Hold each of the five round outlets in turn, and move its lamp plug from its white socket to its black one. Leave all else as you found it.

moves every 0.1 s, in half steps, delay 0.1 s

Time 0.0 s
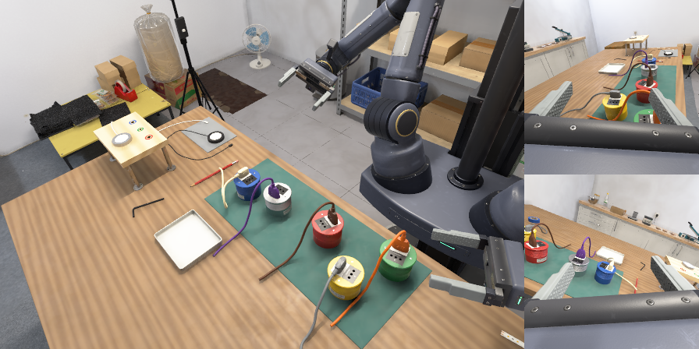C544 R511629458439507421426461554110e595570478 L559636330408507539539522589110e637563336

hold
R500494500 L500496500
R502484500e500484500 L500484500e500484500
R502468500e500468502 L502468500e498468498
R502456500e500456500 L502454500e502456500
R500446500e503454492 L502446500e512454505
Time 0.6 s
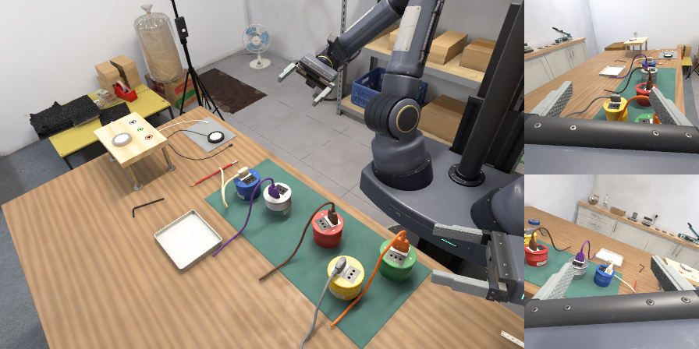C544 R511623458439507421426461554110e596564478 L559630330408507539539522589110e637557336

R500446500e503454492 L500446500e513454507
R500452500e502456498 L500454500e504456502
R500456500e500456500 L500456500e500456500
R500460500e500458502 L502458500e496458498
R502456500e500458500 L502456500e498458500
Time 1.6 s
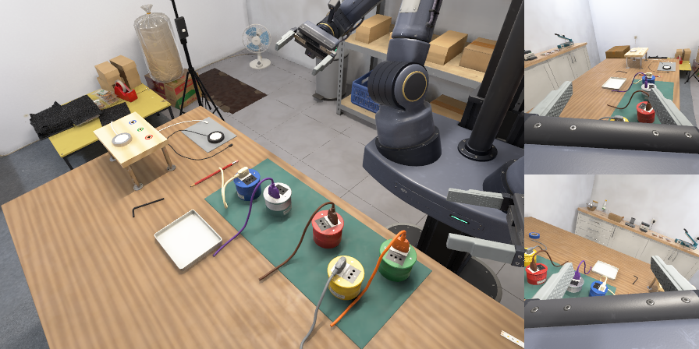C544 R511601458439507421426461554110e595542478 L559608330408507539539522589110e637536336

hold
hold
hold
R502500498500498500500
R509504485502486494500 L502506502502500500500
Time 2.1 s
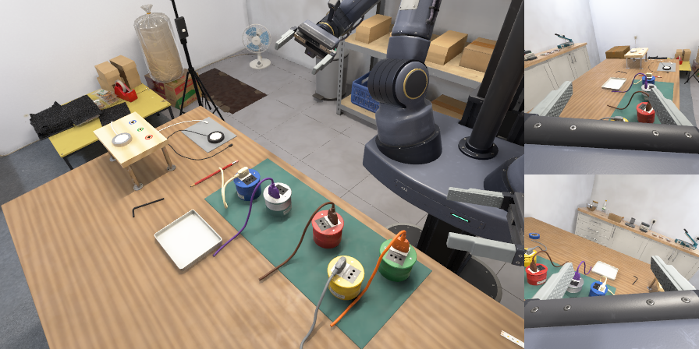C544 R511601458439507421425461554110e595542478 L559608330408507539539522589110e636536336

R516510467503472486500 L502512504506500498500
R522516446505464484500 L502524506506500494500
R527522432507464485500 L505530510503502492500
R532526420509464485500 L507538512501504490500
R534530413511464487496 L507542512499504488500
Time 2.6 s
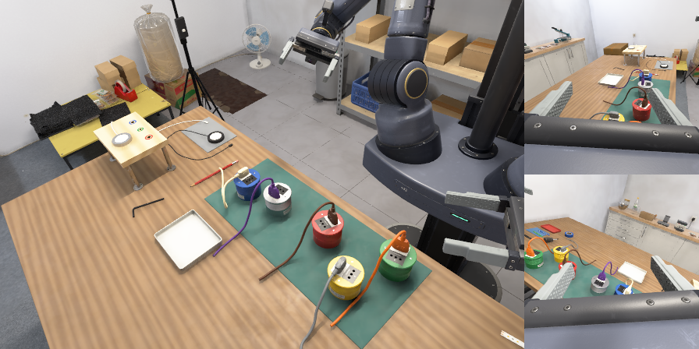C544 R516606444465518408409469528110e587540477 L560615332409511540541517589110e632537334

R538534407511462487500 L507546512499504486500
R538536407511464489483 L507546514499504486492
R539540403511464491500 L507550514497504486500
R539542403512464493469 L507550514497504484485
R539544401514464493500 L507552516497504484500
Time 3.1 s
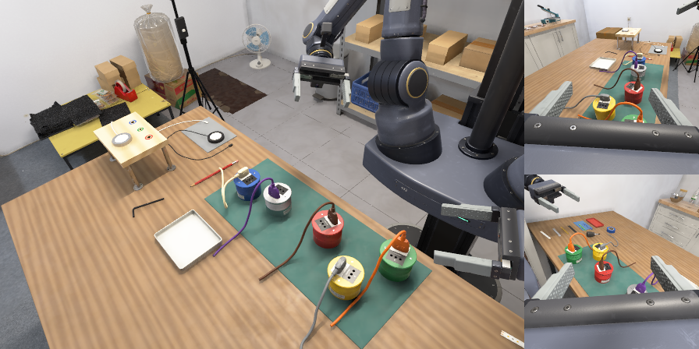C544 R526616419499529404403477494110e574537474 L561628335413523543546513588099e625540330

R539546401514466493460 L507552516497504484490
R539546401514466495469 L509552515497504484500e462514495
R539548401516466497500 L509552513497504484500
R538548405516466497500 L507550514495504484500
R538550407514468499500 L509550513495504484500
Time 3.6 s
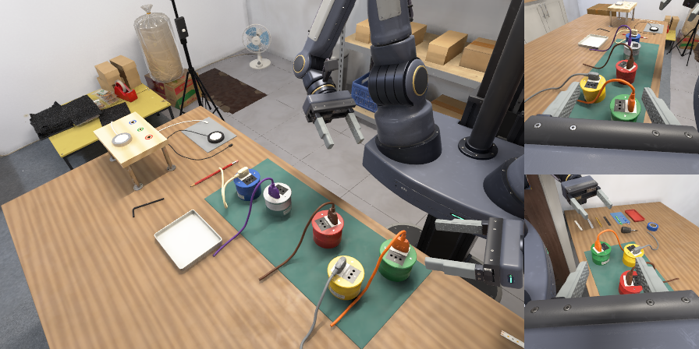C544 R536629393530541414409485461067e550535458 L563641339418536545551509586089e615544328

R536552407514468499500 L509550515495504482500
R536554409514468501500 L509550513495504482500
R532552414514468501500 L509546513495504484500
R532552418514468503500e469526378 L509544513495504484500
R529550426514468503500 L507540514495502484500
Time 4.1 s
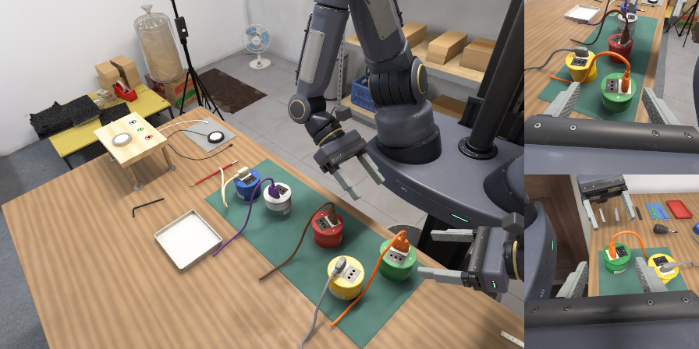C544 R545643370554551433425492434067e535539427 L564654342426549546555505583089e607548327

R527550434514468503500 L507538512495502482500
R520546448516470503500 L505532510495502482500e473506518
R518540465514472505500 L505524508497502484500e477502520
R509522483508484503500
R504508494 L502502502498500496500
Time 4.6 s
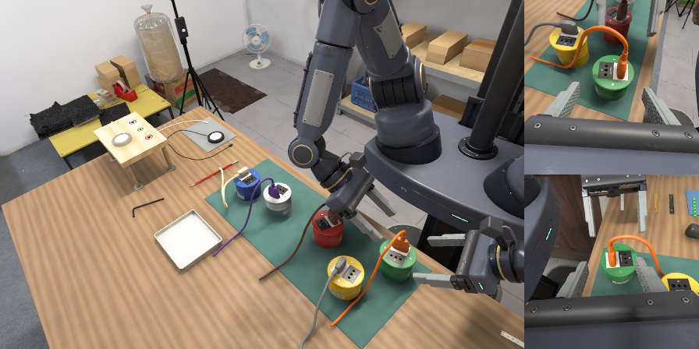C544 R551654358566560455444500417067e534547406 L565662344434560545557500582089e602549331

hold
L500500502
hold
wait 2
R502498502 L502498502
L502498504
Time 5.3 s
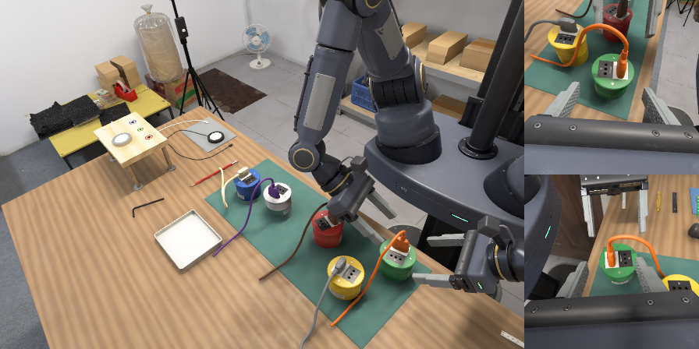C544 R550654358566560455444500417067e534547406 L565662344434561545556500583089e602549331

R502498502
hold
hold
R512510495500500500483 L479522515
R523520486500500500467 L458546531
R531528482 L452554535
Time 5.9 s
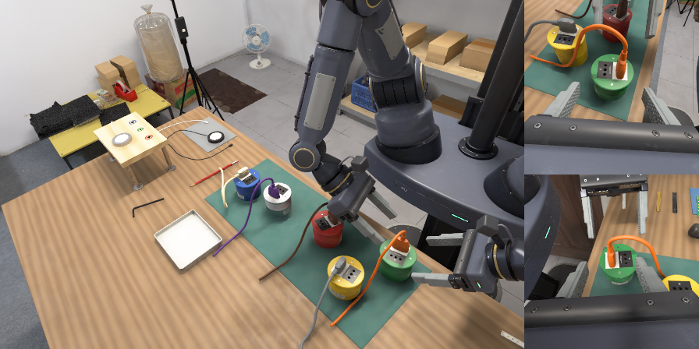C544 R552655358566560455444500417067e534548404 L563665347434561545557500583089e596553331

R533528482500500500463 L458548531
R529524484 L471532522
R523520486 L483520515500500500460
R515512491 L492508507500500500460
R510506495 L498502504500500500460
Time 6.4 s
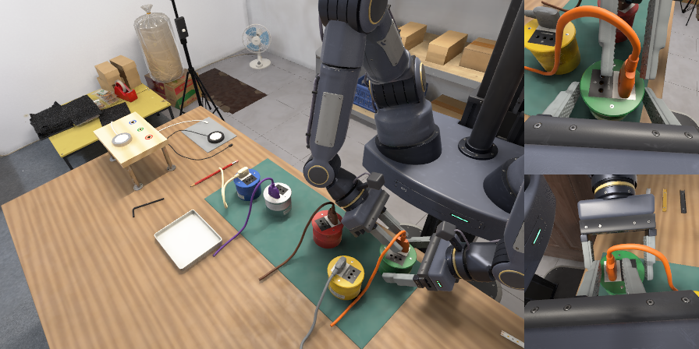C544 R559662353566560455444500417030e533552398 L554674352435561545557500582089e587561331

hold
L502498500500500502460
R502500502 L502498500500500500490
R502500502500500500470 L502500500500500500490
L500500500500500500490
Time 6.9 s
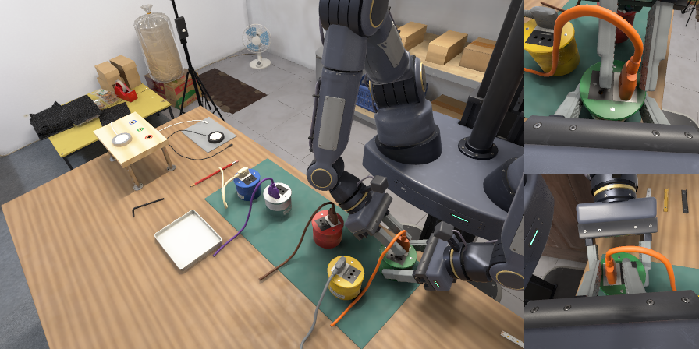C544 R559662353566560455444500417030e533552397 L554674353435561545556500583069e587561331

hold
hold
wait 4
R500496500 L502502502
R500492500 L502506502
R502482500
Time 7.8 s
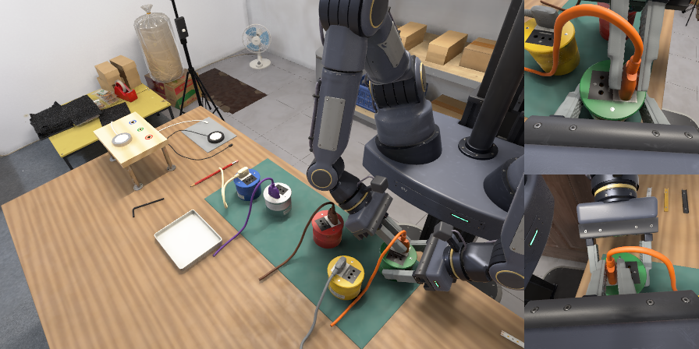C544 R559662353566560455444500417014e533552397 L554674353434561545556500583069e587561331

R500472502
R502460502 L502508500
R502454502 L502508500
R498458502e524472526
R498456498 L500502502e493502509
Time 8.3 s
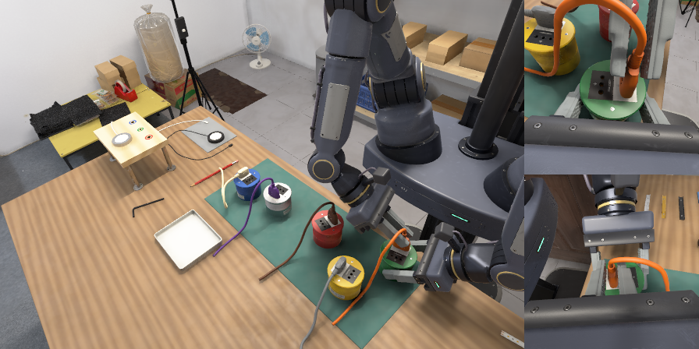C544 R560655353566560455444500417015e537546403 L554674352434560545556500583069e587561331

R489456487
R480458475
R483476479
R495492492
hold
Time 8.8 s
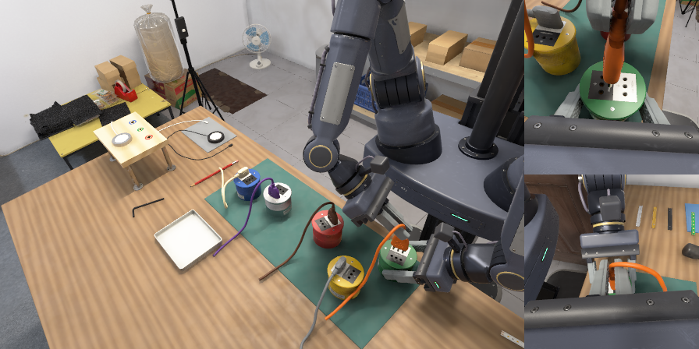C544 R556646349566560455444500417008e540543406 L554674352434560545556500583069e586561332

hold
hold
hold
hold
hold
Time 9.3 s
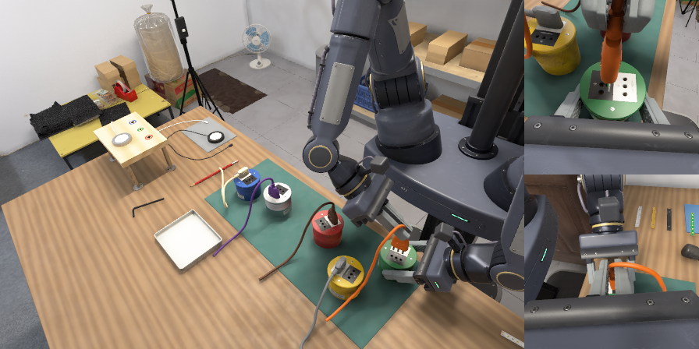C544 R557646349566560455444500417008e540543406 L554674352434560545556500583069e586561332

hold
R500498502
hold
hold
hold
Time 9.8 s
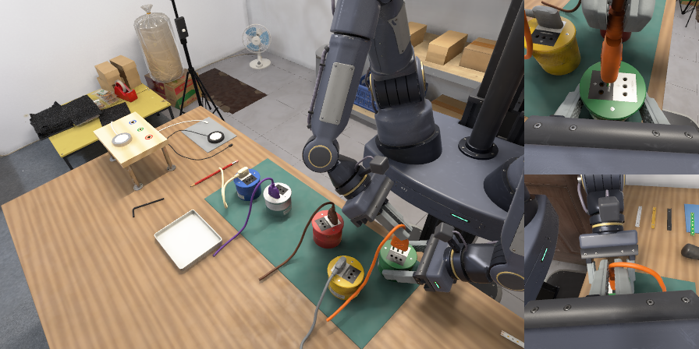C544 R556646349566560455444500417008e540543407 L554674352434560545556500583069e586561332

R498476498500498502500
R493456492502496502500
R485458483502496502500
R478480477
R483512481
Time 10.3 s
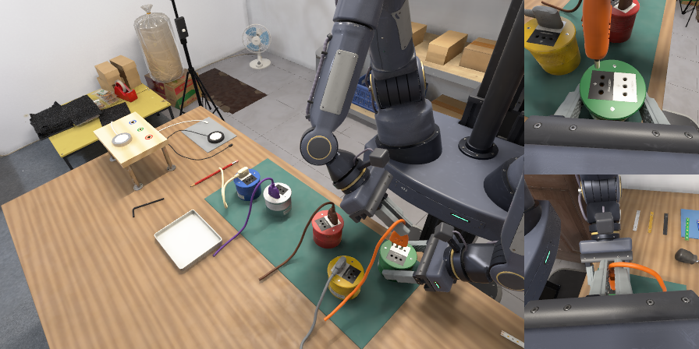C544 R553639346567561457446500416008e542541409 L554674352434560545556500583069e586561332

R496538494
R513544511
R526536522
R521520519
hold
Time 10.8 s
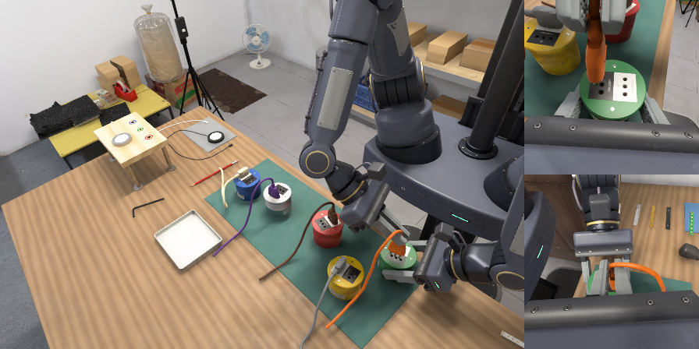C544 R556648347567561457446500416008e539544404 L554674352434560545556500583069e586561332

hold
hold
hold
hold
R502502500
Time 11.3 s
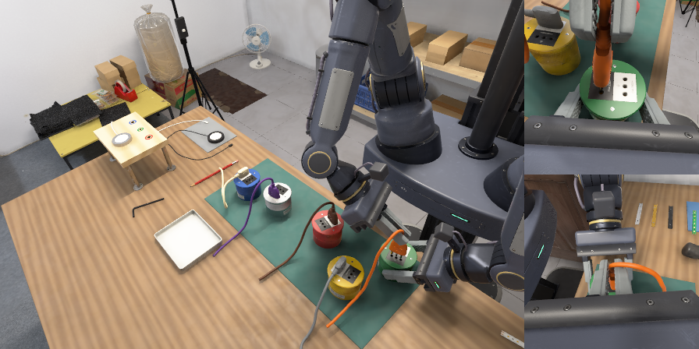C544 R556648347567561457446501416008e539544404 L554674352434560545556500583069e586561332

R502506500
R502510500
R502512500
R500518500
R500522502e495516480
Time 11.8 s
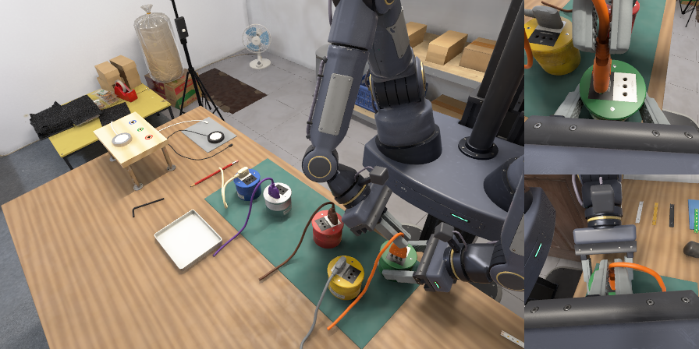C544 R556651347567561457446501416008e538546402 L554674352434560545556500583069e586561332

R500526502
R502526502
R500524502
R500524502
hold
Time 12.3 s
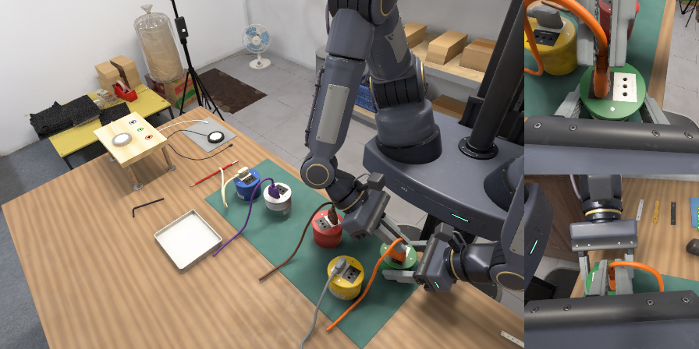C544 R556655347568559457446500416009e536549399 L554674352434560545556500583069e586561332

R500514502
R500504502
R500498504
R500496504
hold
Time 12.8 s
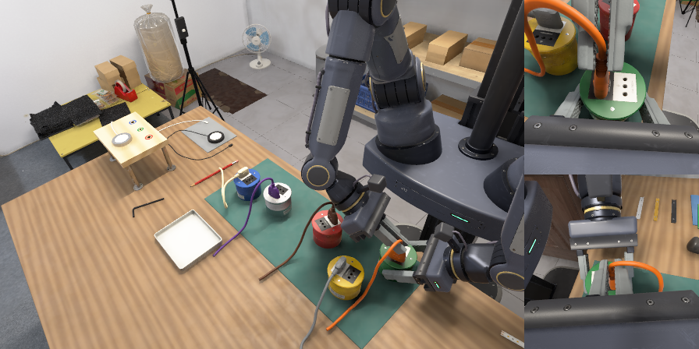C544 R556655347567561457446500416008e537549399 L554674352434560545557500583069e586561332

R500496502500500500500
hold
R500496502500500500520
hold
R500498502 L502500502500500500519
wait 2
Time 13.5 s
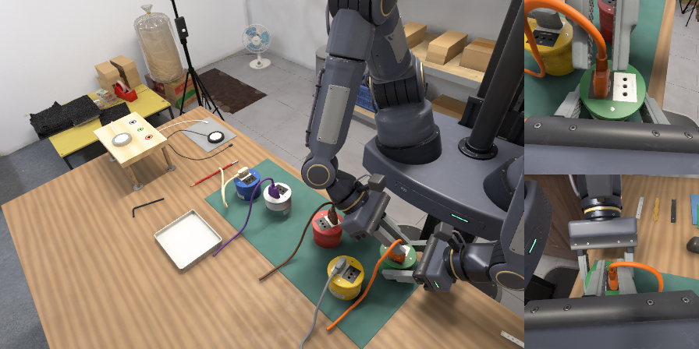C544 R556655347567561457446500416028e537548400 L554674352434560545556500583069e586561332

hold
hold
hold
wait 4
R504500502
hold
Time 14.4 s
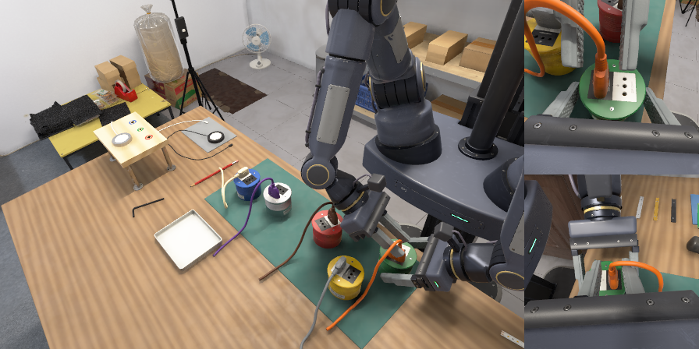C544 R556655347567561457446500416028e537549399 L554674352434560545557500582088e586561332

hold
hold
R490492503502510504500 L515482491500502502500
R480486505505522508500 L531466478502502504500
R474482506509530511500 L536458469504504506500
R470486504511534511500 L532462470504506506500
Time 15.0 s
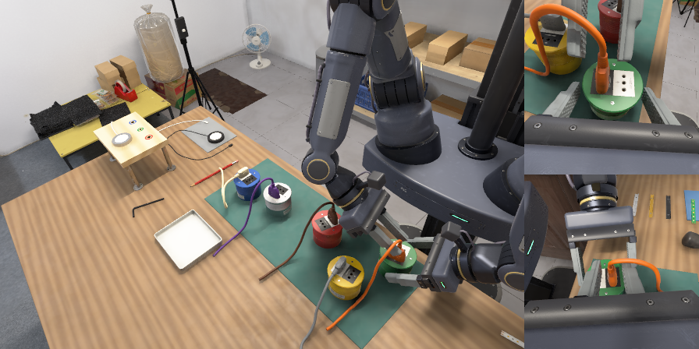C544 R553653348560564452438500422028e539544404 L558670349434559546557500582088e592557329

R470488500511536511500 L526468470504506506500
R470490498513536511500 L518474473504504506500
R472492498513536511500 L510476475505504508500
R472494498513536511500 L504480478504506506500
R472494498515538509500e539484511 L498482478504506506500
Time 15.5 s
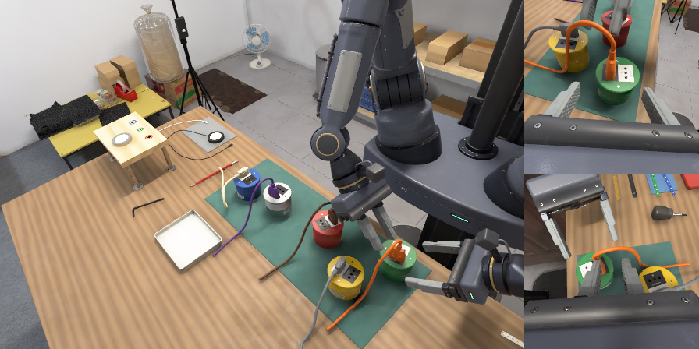C544 R545651347536575444416500446028e547538412 L562662342433553552561500579088e600554325

R474494498517536507500 L492484478506504506500
R474496498517536507500 L489486481507504508500
R474498498515536507500 L487488485505506508500
R474498498516536505500 L483488485504506506500e490510495
R476498498516536505504 L479490485504504506500
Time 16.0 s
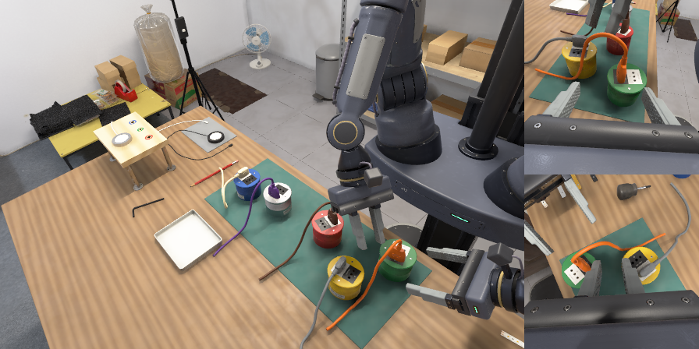C544 R538650347513584447403501477028e557535412 L560659336433547558565500576088e600556322

R478498498516536503500 L475492488504504506500
R478498498516538503512 L471492490504504506500
R478498500516538501500 L469492490506506506500
R480498499516536499523 L467494492507506508500
R482500499518536497500 L464496495505504508500
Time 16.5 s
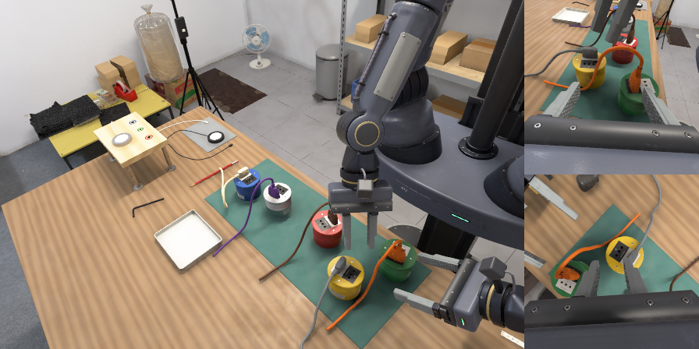C544 R532650346496591459400500509047e574538403 L553657333434540563569499573088e597560320

R482500499518538497510 L460496495504504506500
R482500501516538497500 L460498499504504506500
R484500501516536495504 L458500501506504506500
R486502501516536493500 L458502503506504506500
R488502501516538493500 L458504505504504506500e474528500
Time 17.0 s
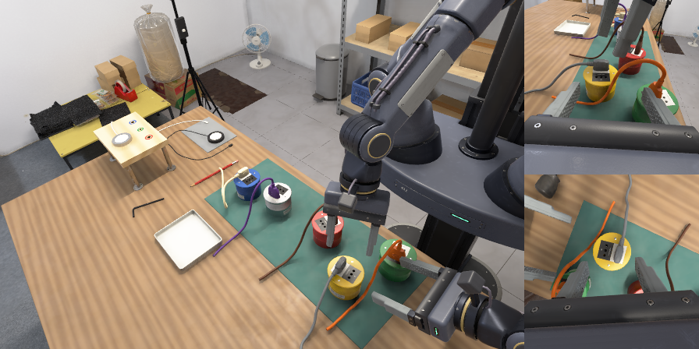C544 R528650345489596474407500538066e586545393 L543657332434534567571500570088e594564319

R490502503514538493500 L463508511504504506500
R494504504511534491500 L469510512504504506500
R496502504508522493500 L481506509
R500500502
L500498502500500500500
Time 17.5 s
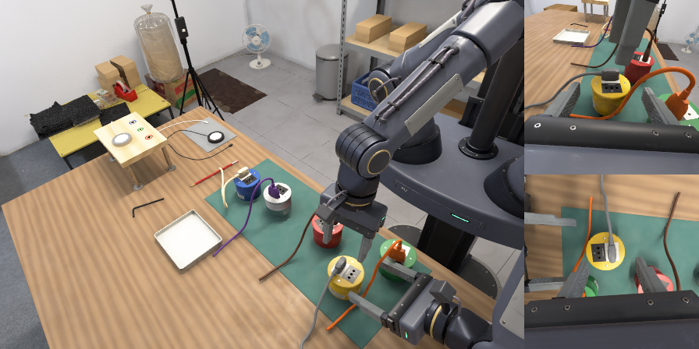C544 R525651345491599489423500564066e591553383 L534659334435529571574500567088e588570318

hold
hold
R498516500500500500484 L483522521
R496534498500500500468 L467546540
R496546498e488524473 L459556549
